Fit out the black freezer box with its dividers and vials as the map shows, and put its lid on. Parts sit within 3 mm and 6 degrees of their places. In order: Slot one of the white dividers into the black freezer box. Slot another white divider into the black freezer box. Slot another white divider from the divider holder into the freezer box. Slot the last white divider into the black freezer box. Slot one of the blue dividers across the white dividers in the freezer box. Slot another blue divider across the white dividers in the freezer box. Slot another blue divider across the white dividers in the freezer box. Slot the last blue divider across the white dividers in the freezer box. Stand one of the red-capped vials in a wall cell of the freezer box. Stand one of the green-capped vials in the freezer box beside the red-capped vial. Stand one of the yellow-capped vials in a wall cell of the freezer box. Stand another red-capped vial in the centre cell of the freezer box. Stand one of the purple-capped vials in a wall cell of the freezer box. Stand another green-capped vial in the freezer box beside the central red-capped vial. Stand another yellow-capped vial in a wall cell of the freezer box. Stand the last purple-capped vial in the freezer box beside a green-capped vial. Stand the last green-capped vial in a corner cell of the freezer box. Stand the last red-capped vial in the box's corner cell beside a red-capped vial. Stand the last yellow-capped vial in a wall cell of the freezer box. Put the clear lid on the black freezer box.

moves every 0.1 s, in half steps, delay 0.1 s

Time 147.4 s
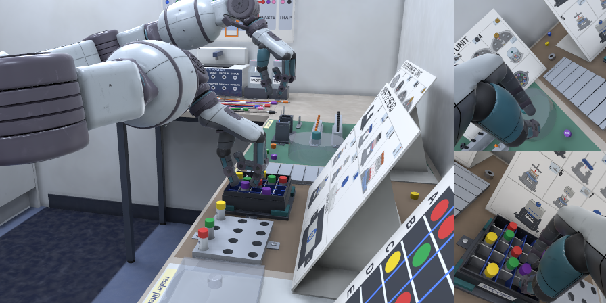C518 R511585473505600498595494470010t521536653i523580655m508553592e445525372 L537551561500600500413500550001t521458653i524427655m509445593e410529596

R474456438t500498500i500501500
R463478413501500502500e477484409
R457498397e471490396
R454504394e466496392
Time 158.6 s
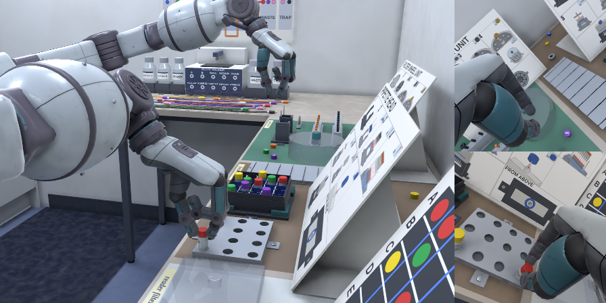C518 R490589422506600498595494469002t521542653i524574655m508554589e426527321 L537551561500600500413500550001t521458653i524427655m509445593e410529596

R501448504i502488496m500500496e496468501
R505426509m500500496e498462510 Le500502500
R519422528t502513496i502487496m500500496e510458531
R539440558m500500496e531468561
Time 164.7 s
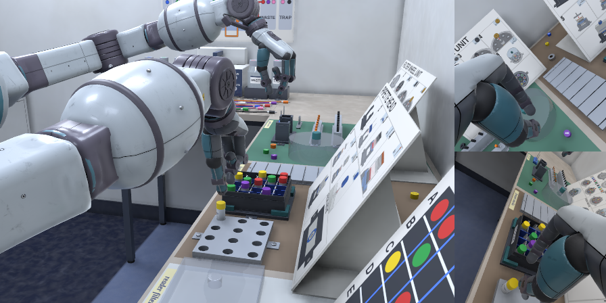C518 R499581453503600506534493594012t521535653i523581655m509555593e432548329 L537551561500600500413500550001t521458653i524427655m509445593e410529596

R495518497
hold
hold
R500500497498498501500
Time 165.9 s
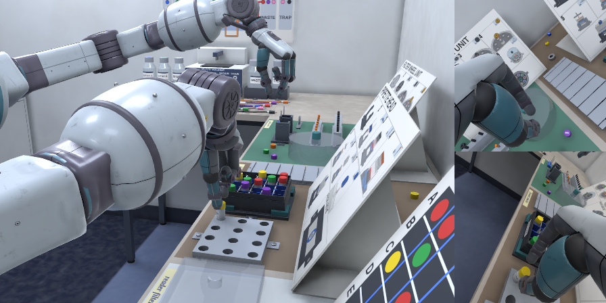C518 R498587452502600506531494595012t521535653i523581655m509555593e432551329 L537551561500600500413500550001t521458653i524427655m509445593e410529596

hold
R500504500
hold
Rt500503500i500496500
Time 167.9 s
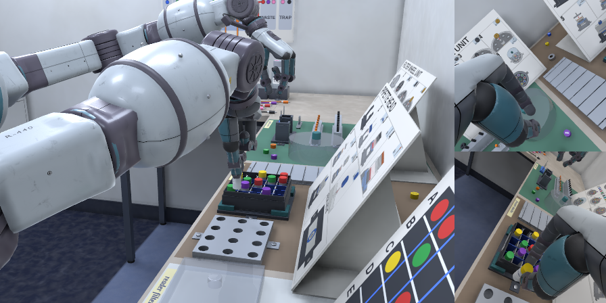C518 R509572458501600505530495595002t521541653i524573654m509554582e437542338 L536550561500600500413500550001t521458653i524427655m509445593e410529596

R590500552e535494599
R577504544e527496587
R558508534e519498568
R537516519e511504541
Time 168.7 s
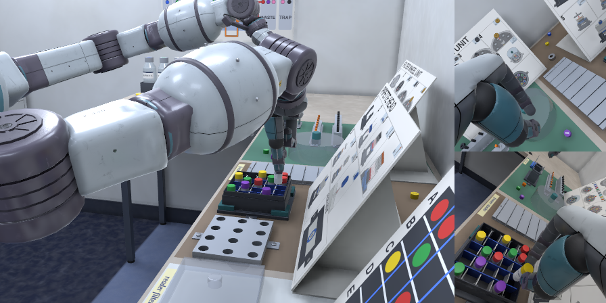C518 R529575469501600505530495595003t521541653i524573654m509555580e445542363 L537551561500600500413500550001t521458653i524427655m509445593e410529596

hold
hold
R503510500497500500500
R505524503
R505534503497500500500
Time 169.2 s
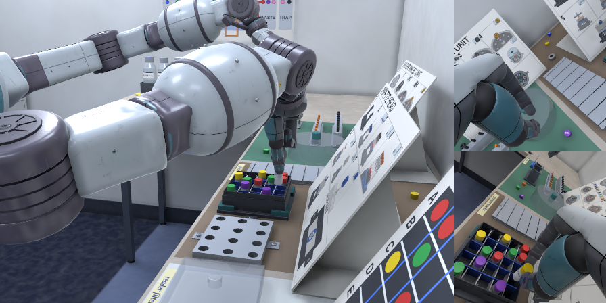C518 R530576469502600504530496595003t521541653i524573654m509555580e445542364 L536550561500600500413500550001t521458653i524427655m509445593e410529596

R504538502
R500538500
R500538500
R499532498
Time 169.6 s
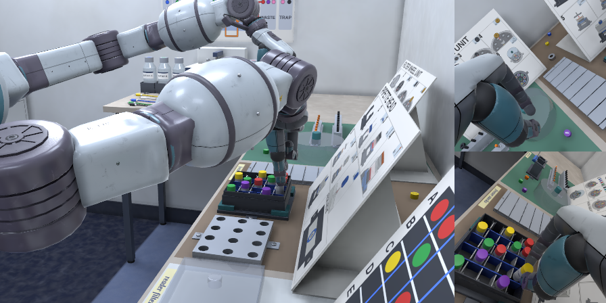C518 R530583470502600503530496595003t521541653i524573654m509555580e445546364 L537551561500600500413500550001t521458653i524427655m509445593e410529596

R500522500t502509497i501491497m500500499
R500512500t501503499i501497499
Rt500499500i500501500m500500501
Rm500500501
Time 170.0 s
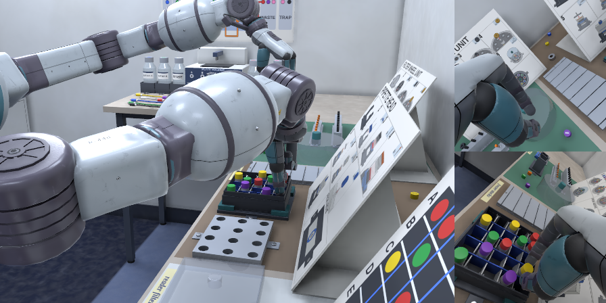C518 R530587470502600503530496595004t521540652i524574654m509555579e445549364 L537551561500600500413500550001t521458653i524427655m509445593e410529596

Rt500499500
Rt500499500i500501500
Rt500498500i500502500
Rt500498500
Rt500498500
Rt500499500
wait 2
R500484500e501484502
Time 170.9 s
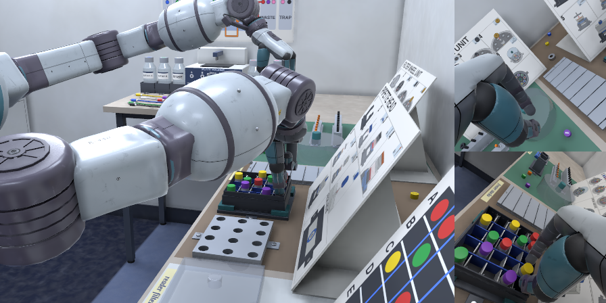C518 R530587470502600503530496595009t521537653i524577655m509555580e445549364 L537551561500600500413500550001t521458653i524427655m509445593e410529596

R499464496500502500500e502468496
R489444478500516500500i499501500m500500502e494458465
R478442453498532501500t500499500i499503500m500498505
R464452415500546500500t500498501i499504500m500499509
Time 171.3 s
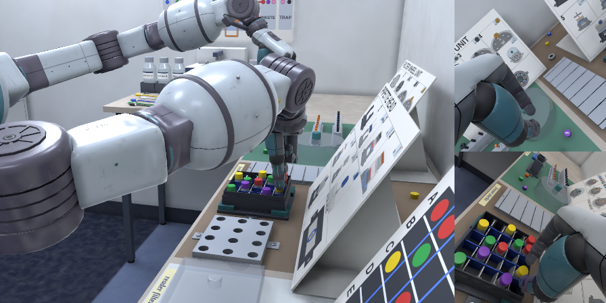C518 R529580467502600503536497593009t521537652i523578655m509555581e444541357 L537551561500600499413500550001t521458653i524427655m509445593e410529596

R452472388500552500500t500497501e450458361
R446486372501556502500i500502500m500501506e438460356
R445486374501556502500e433458373
R443484375500556503500m500500503e428466382
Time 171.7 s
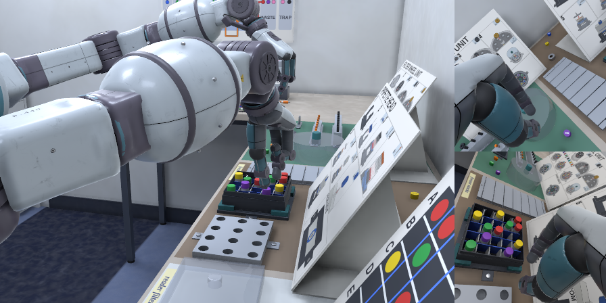C518 R520575444503600502567497574013t521534653i523582655m509554590e432533330 L537550561500600500413500550001t521458653i524427655m509445593e410529596

R443488375500556503500e428470394
R446488375500556503500e428472406
R448486374500556503500e427468418
R446484375500556503500e425474422
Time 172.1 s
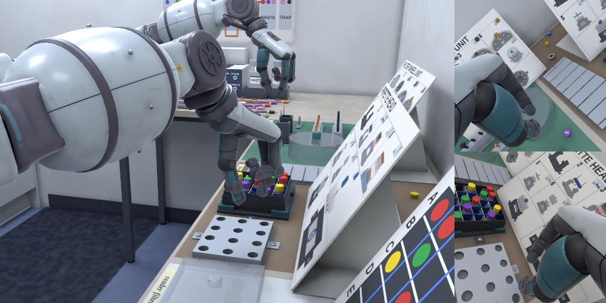C518 R510572422503600501588497547013t521534653i523582655m509554592e421529314 L536551561500600499413500550001t521458653i524427655m509445593e410530596

R446494375498556504500e429486432 Le502498499
R455520391498546504500e438498443
R466542414497534503500
R477566449498518504500
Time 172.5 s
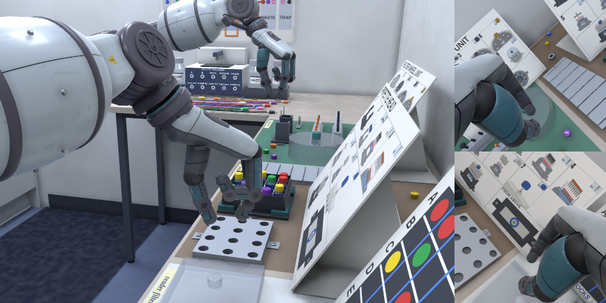C518 R499572396503600501600497509013t521534653i523582655m509554592e404527296 L537550561500600499413500550001t521458653i524427655m509445593e410528596

R492564478
R502544499498500501500
R503528500
R500510500
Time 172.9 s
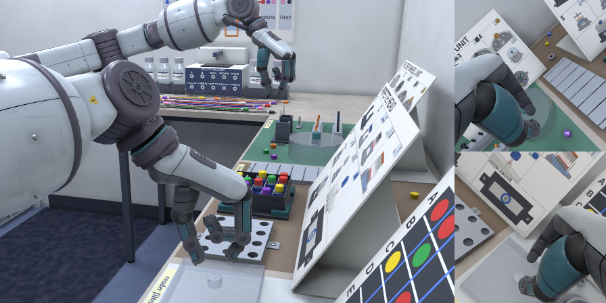C518 R497583391501600500600499504013t521534653i523582655m509554592e402532295 L537551561500600500413500550001t521458653i524427655m509445593e409528596

hold
hold
hold
hold
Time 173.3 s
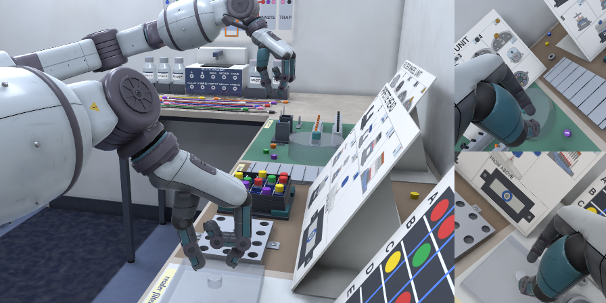C518 R497584391501600500600499504013t521534653i523582655m509554592e402532295 L537551561500600500413500550001t521458653i524427655m509445593e410528596

R499512498
R497522497
R497530497e499506498
R499526498
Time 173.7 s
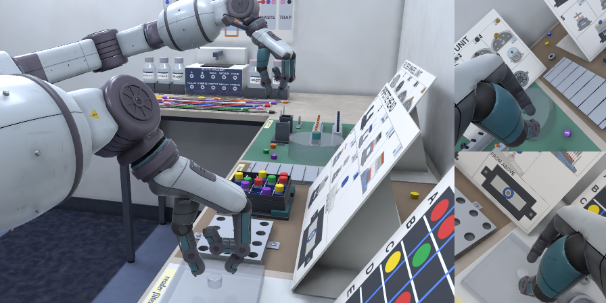C518 R496587391501600500600499504013t521534653i523582655m509554592e402534294 L537551561500600500413500550001t521458653i524427655m509445593e409528596

R500520500
R500514500
R500508500
hold
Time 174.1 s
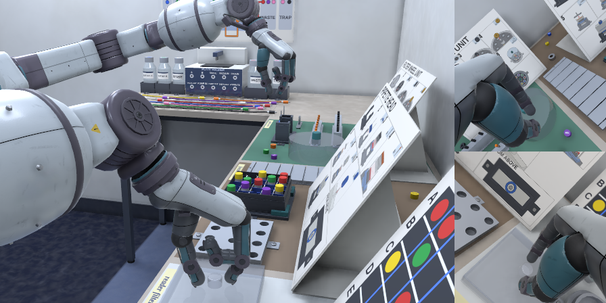C518 R496591391501600500600499504013t521534653i523582655m509554592e402535294 L537550561500600500413500550001t521458653i524427655m509445593e410528596

Rt500503500i500499500
R500502500t500506500i500496500
hold
Rt500506500i500495500
Rt500505500i500495500
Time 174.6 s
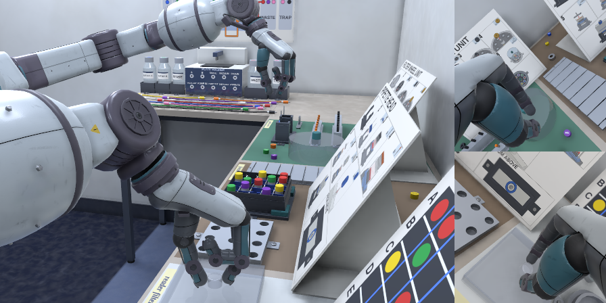C518 R496591391501600500600499504007t521539654i523579655m509554592e402535294 L536551561500600500413500550001t521458653i524427655m509445593e410528596

Rt500501500i500499500
Rt501507498i501493498m500500499
Rt501514496i502487496m500500496
Rt502519494i503483494
Rm500500496
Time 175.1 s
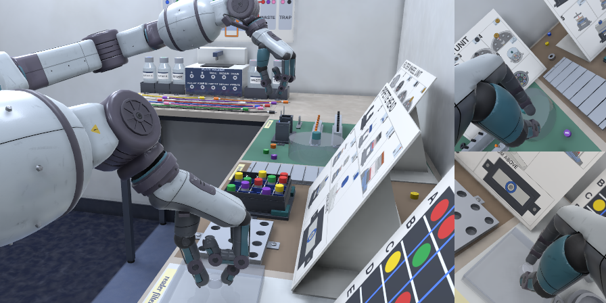C518 R496591391501600500600499504004t521541653i524577655m509554589e402535294 L537551561500600500413500550001t521458653i524427655m509445593e410529596

Rt502518494i503482494m500500496
R500502500m500500496
Rt502512496i502487496m500500496
Rt501511497i501489497m500500496
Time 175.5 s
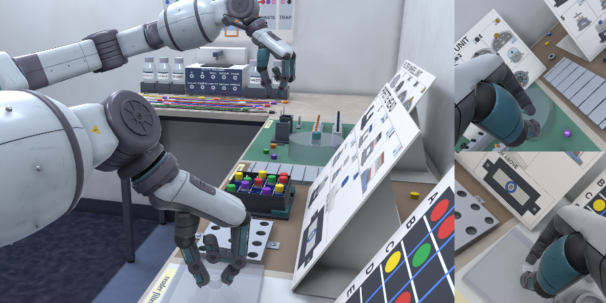C518 R496591391501600500600499504004t521542653i524577655m509554585e402535294 L537551561500600500413500550001t521458653i524427655m509445593e410528596

R500494500t502514496i502486496m500500496
R499478498502502499500t502516496i503485496m500500497
R499456498500502497500t501514496i502486496m500501497
R500438500t501508498i501492498
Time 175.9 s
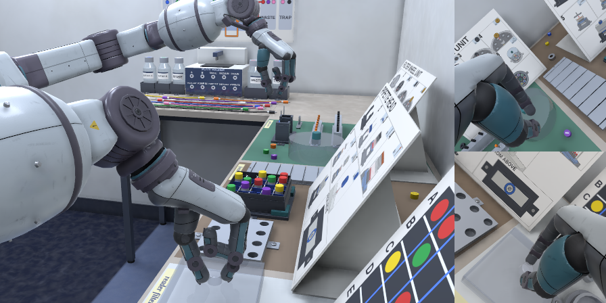C518 R496587390502600500600498503004t521541653i524577655m509555580e401534294 L537551561500600500413500550001t521458653i524427655m509445593e410529596

R499422508e504458507
R503410519497502500500t501509497i501491497e515444521
R512410545t502511497i502489497e533448535
R521428580497502500500t502513496i502487496e559454560
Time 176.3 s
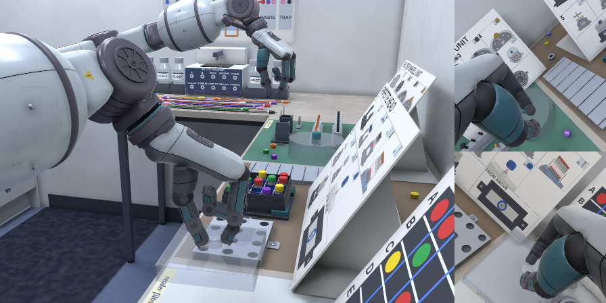C518 R497570394503600499600497502005t521541653i524577655m509555579e404524297 L537550561500600500413500550001t521458653i524427655m509445593e410528596

R526462607497502500500t502515496i502486496e576466580
R532484620t502517495i502484495e582472593
R533496625497502497500t502519494i503482494e581478601
R531500626497502497500e578484607
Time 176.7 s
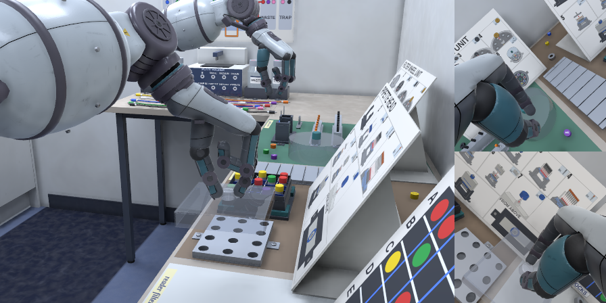C518 R503565417503600497600497501004t521541653i524577655m509555579e420518315 L537551561500600500413500550001t521458653i524427655m509445593e410528596

R530500624e571488608
R533502625499502498500e565486613
R533500625497502497500e558488614
R531500626497502497500e553488620
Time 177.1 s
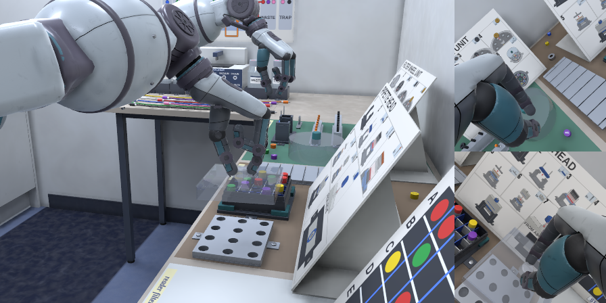C518 R508565439503600496600497499004t521541653i524577655m509555579e430516332 L537551561500600500413500550001t521458653i524427655m509445593e410529596

R530500624497502497500e547494623
R531496626e540496624
R529506620e534502623
R530514612499502496500e525504613
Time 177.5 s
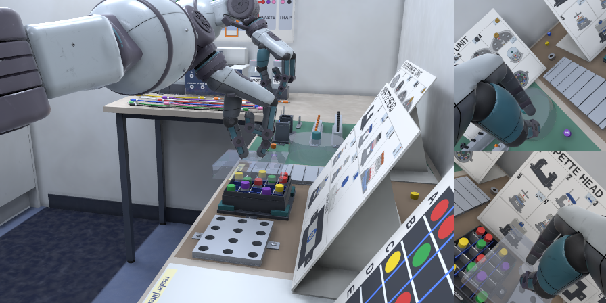C518 R515565464504600494600496498004t521541653i524577655m509555579e440515357 L536551561500600500413500550001t521458653i524427655m509445593e410529596

R523528586e520514591
R513540552e513522552
R506544519e507524518
R503532503
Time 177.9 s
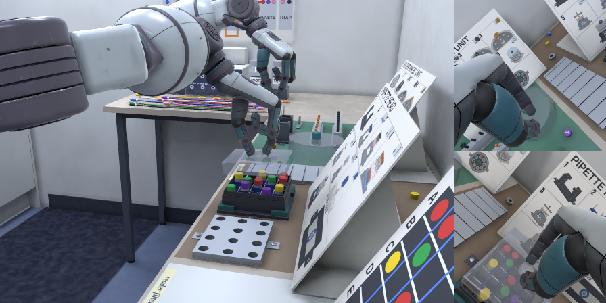C518 R518571480505600493600495497004t521541653i524577655m509555579e444517376 L536551561500600500413500550001t521458653i524427655m509445593e410528596

R503514497t503516495i503484495
Rt502511497i502489497
R499502498t502508498i501492498
hold
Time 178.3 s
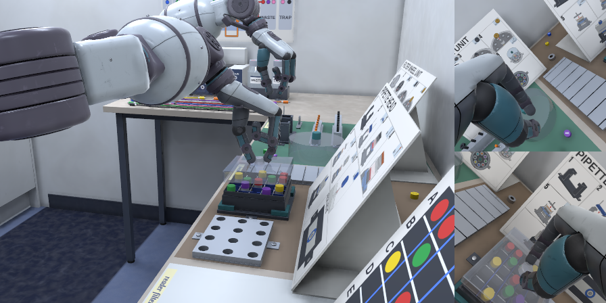C518 R519574480506600493600494497005t521541653i524577655m509555579e445519376 L537551561500600500413500550001t521458653i524427655m509445593e410529596

hold
hold
R497504500
R494506500500498500500
R493510498
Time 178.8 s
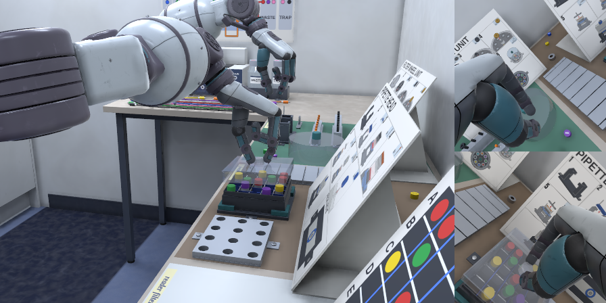C518 R518575479506600493600494497005t522541653i524577655m509555579e445520375 L537551561500600500413500550001t521458653i524427655m509445593e410529596

R497510497
R499512498
R500512500
R500512500
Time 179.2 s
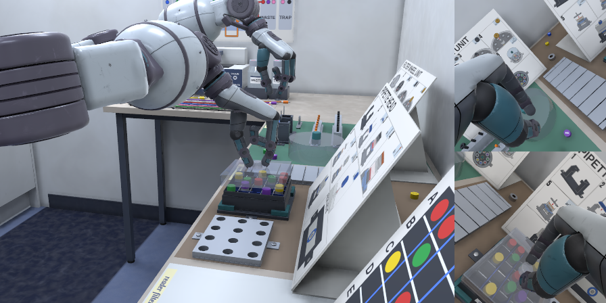C518 R518577479506600493600494498005t522541653i524577655m509555579e445521374 L537551561500600500413500550001t521458653i524427655m509445593e410529596

R502508499
R503506497
R503502495
R503502495503500500500
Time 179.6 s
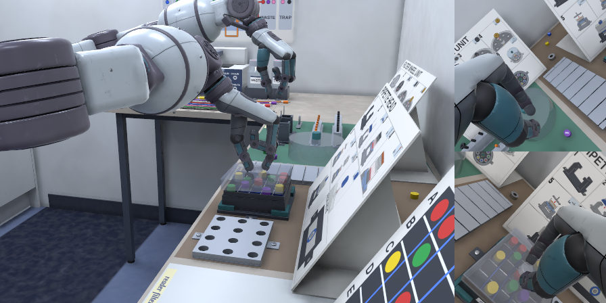C518 R518579479506600493600494498005t522541653i524577655m509555579e445522374 L537551561500600500413500550001t521458653i524427655m509445593e410529596

R502502493
R502504493504500502500
R502504496505500503500
R502504496507500505500
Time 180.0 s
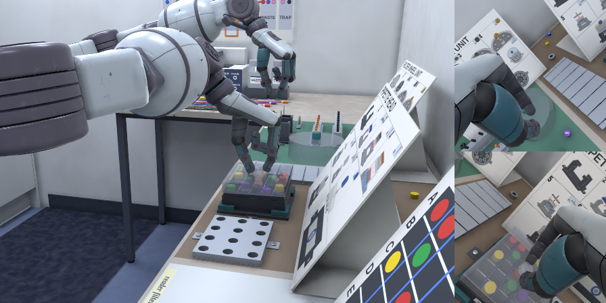C518 R518579478506600495600494498005t522541653i524577655m509555579e445523373 L537551561500600500413500550001t521458653i524427655m509445593e410529596

R502504496507500505500
R502506499505500503500
R500506500505500503500
R498506501
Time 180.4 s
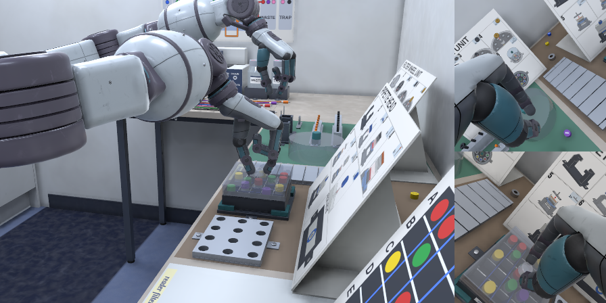C518 R519580477503600500600497498005t522541653i524577655m509555579e445525370 L537551561500600500413500550001t521458653i524427655m509445593e410529596

R500504500e499494498
R500506500e500494503
R500504500t500509497i501490497
Rt500508498i501491498
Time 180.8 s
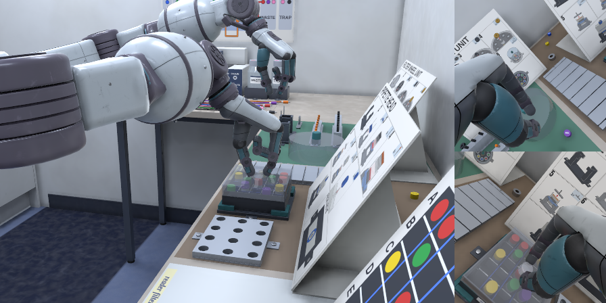C518 R519582478502600501600498498005t522541653i524577655m509555579e445525370 L537550561500600500413500550001t521458653i524427655m509445593e410528596

R500504500t501510497i502489497
Rt501512497i502487496
Rt501514496i502486495
Rt501516496i502484495
Rt500508498i501492498
R499500498t500499500i500500501
Ri500501500
Rt500499500
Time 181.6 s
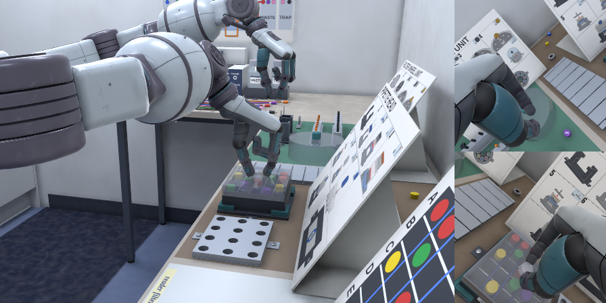C518 R518581478502600501600498498006t521540653i523578656m509555579e445526370 L537551561500600500413500550001t521458653i524427655m509445593e410528596

R500492500t500499500i500500499
R500476500t500498500i500501500
R500456500t500495500i500504500
R497438497m500499504
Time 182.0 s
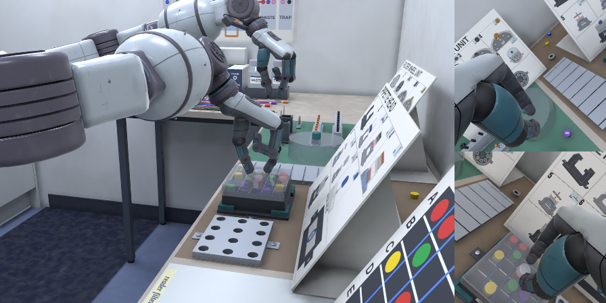C518 R518579477502600501600498498009t521538653i523579655m509555579e445525370 L537551561500600500413500550001t521458653i524427655m509445593e410528596

R489426483i499502500m500500507e490458482
R476418463t500496500i499503500m500500507e484454463
R464426439t500493500i499506500m500500504e478458437
R452446420t500491500i499508500m500500503e474472417
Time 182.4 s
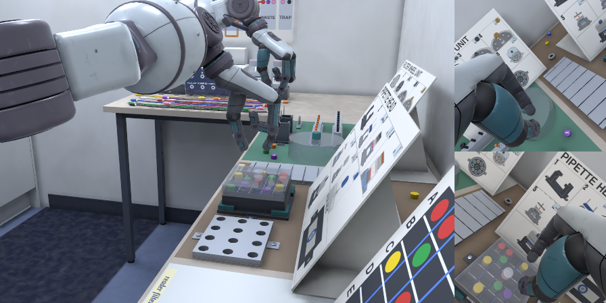C518 R514562471502600501600498498018t521532653i522585655m509555586e442516363 L537551561500600499413500550001t521458653i524427655m509445593e410529596

R445466411m500500503e469482405
R442474407e465486404
R448478418m499500505e465486416
R458482433e470488434
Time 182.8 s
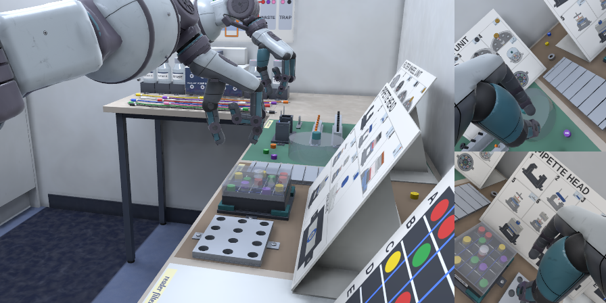C518 R503556453503600501600497498027t521525653i522591655m509555590e435512344 L537550561500600500413500550001t521458653i524427655m509445593e410529596

R470490452
R481494472m500500501
R491498487
hold
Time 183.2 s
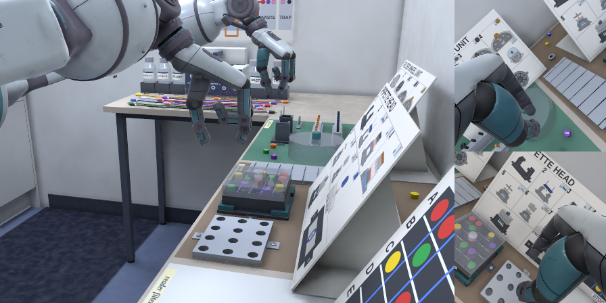C518 R499554447502600501600498498027t521525653i522591655m508554593e432511338 L536551561500600500413500550001t521458653i524427655m509445593e409528596

hold
hold
hold
hold
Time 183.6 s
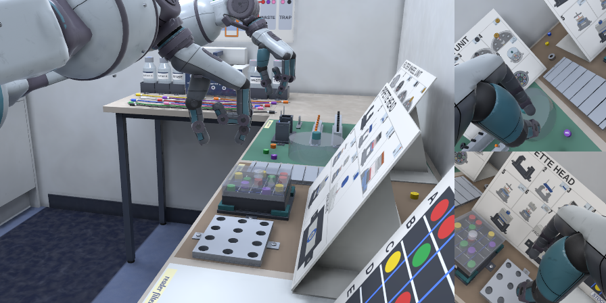C518 R499554446502600501600498498027t521525653i522591655m508554593e432511337 L537551561500600500413500550001t521458653i524427655m509445593e410528596

hold
hold
hold
hold
